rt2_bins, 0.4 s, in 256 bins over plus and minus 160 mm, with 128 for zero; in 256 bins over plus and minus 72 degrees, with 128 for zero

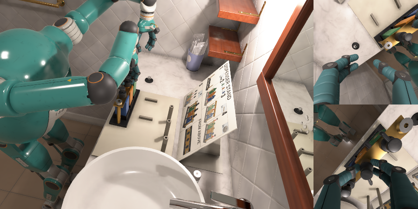R 385 122 161, 0 0 -100, 71 71 0, 22, tips 0 -20 145, 12 19 146, -12 19 146. L 413 321 226, 1 -1 -100, -64 -77 0, 34, tips 0 26 145, 12 -25 147, -12 -25 146. Base. Camera 583 -647 773, -5 73 -68, 98 18 12

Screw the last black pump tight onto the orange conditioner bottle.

0 128 130 128 128 128 45 240 128 129 128 128 128 128 128 127 128 128 128 128 128 128 128 187 128 128 128 128 128 128 128 128 128 128 128 128
